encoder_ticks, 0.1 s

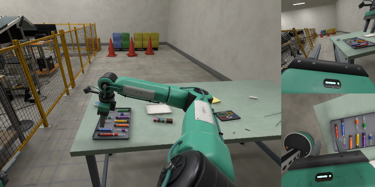R joints 36 81 -28 106 -94 88 -7, 519 -519 148, 20 8 -98, 46 -89 2, 51. L joints 39 -4 -38 76 87 -29 -80, 694 -206 155, 40 -91 9, -85 -40 -34, 50. Torso joints 628. Camera 96 -85 598, 40 -79 -46, -89 -46 0
2459,2972,1729,3258,977,3045,1973,51,2492,2008,1611,2913,3039,1721,1138,50,628

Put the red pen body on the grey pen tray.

done
